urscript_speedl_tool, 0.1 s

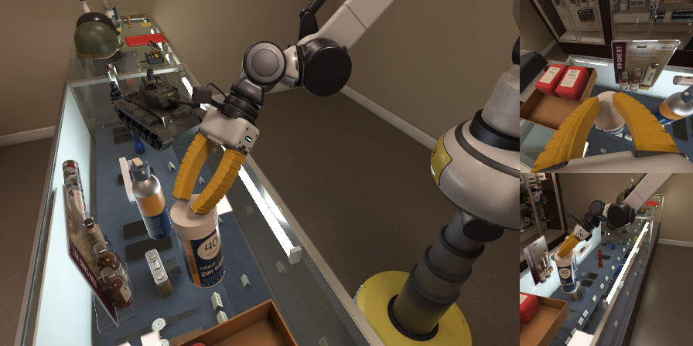R -124 359 359, -48 68 -55, -76 0 65, 27. Camera 570, -1 63 78, 100 1 0

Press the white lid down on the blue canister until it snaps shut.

speedl(in_tool([-0.021, -0.006, 0.030, 0.00, 0.00, 0.00]), a=5)
rq_move(195)
